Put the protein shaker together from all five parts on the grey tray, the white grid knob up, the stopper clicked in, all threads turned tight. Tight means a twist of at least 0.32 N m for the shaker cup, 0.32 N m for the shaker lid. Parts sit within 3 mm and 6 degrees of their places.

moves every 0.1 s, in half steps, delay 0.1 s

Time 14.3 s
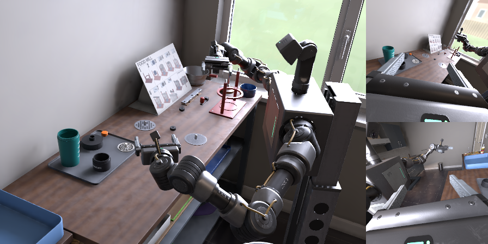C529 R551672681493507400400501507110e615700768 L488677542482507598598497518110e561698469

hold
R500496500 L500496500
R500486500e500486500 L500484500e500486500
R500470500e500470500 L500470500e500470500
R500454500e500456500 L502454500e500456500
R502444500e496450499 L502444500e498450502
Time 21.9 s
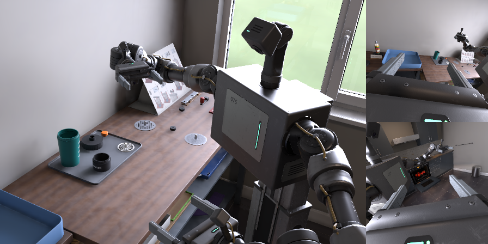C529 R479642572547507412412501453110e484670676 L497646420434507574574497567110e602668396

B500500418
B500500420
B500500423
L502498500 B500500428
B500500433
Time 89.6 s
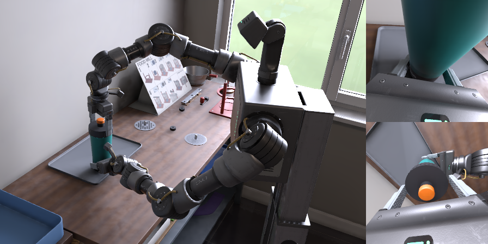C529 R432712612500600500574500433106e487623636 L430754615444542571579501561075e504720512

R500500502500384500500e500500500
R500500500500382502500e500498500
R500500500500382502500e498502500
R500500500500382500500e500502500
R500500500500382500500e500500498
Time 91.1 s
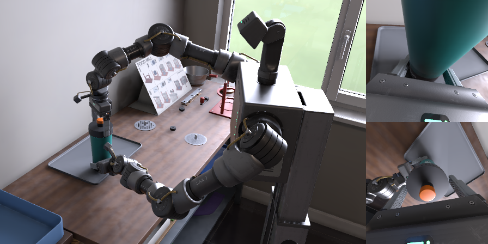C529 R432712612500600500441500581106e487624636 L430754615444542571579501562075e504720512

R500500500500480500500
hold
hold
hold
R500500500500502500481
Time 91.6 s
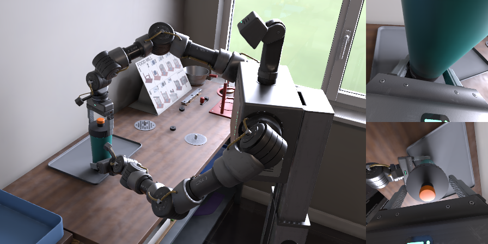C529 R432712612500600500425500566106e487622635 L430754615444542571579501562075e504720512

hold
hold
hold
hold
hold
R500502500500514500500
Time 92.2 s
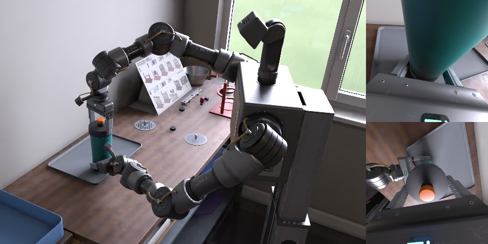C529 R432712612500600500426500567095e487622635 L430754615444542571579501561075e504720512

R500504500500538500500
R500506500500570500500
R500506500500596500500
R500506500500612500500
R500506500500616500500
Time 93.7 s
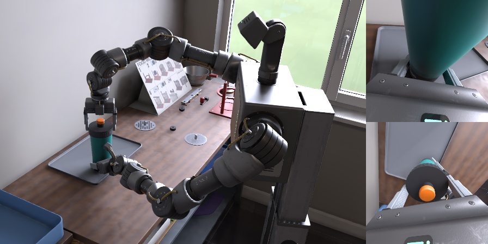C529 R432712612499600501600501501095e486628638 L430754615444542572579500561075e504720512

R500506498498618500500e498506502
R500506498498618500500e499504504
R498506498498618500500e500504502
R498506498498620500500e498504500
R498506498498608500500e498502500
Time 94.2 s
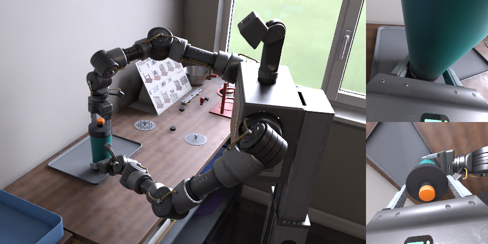C529 R432712612500600501555501417095e486628637 L430754615444542571579500561075e504720512

R498506498498592500500
R498506500498564500500
R498506500498536500500
hold
hold
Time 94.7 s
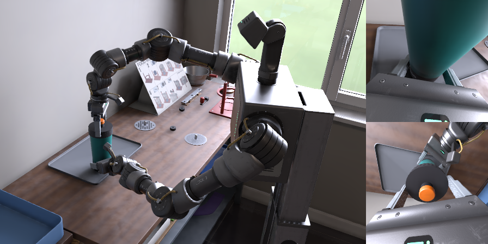C529 R432712612500600501494501400095e486629637 L430754615445542572580500560075e504719512

hold
R498506500498514500500
R498506500498522500500
R498506500498520500500
hold
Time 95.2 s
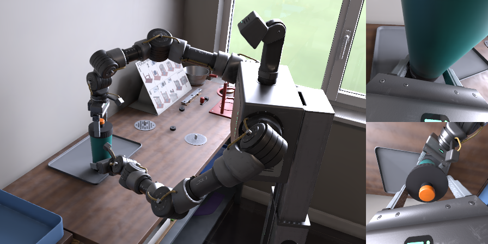C529 R432712612500600501488501401095e486630638 L430754615445542572580500560075e504719512

hold
R498504500498504500515 L498500500500496500530
R498504500498502500500
R498502500498500500500 L498498500
R498498500 L500496500
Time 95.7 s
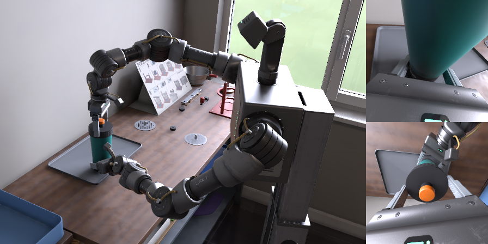C529 R432713612500600501485501401102e486630638 L430754615445542572580500560077e504719512

R500484498 L507490493
R500472498500500500500e505474495 L515486480e512516476
R500448498e510452489 L528474462e518526452
R500428498e514442486 L543462446
R500404498e521430483 L553450429
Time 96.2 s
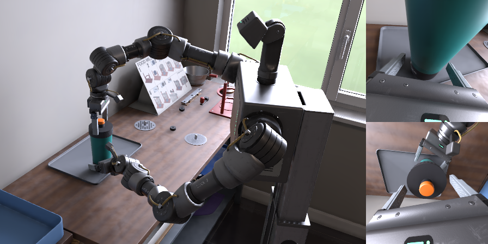C529 R432708612500600500485500401110e487626637 L433751611444542571579500561105e506722507

R502394498e522426473 L561446422
R502396500e523432471 L558446424
R500410500500500500500e521444469 L553452433
R500436500e516458474 L538466453
R498460500e513472480 L523480471
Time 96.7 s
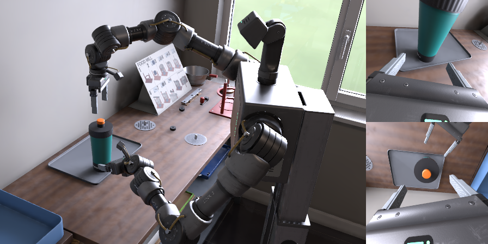C529 R432686612500600500485500401110e492609631 L445739595444542571579500562105e512728487

R500482502 L510490487
R500494502
hold
hold
hold
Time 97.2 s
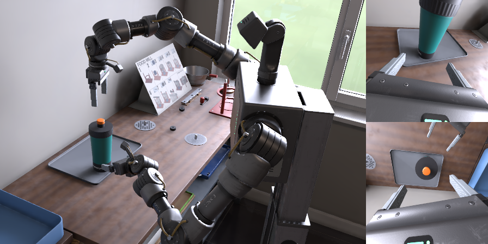C529 R432679612500600500485500401110e493605629 L449736590444542571579500562105e513728482

hold
hold
hold
hold
hold
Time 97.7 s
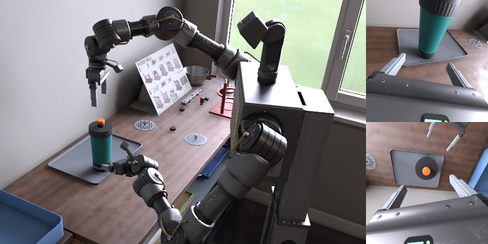C529 R432679612500600500485500401110e493605628 L449736590444542571579500562105e513728482

hold
hold
hold
hold
hold
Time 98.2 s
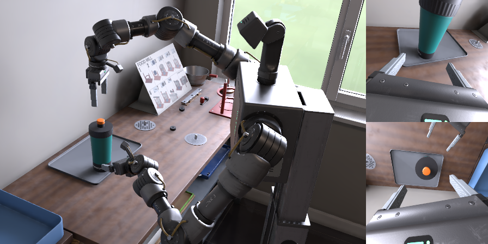C529 R432679612500600500485500401110e493605628 L449736590444542571579500562105e513728482

done
